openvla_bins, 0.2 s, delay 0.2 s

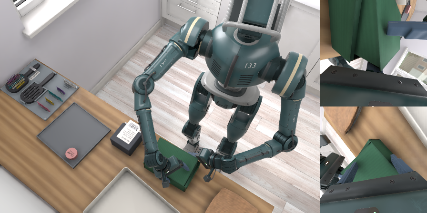R 78 309 1311, 50 47 73, -81 56 19, 96. L 141 229 1365, -70 -7 71, -51 -65 -57, 0. Base. Camera 1380, 0 -52 -86

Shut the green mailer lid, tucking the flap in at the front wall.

128 128 130 125 122 137 222 129 127 129 128 128 128 0 128 128 128
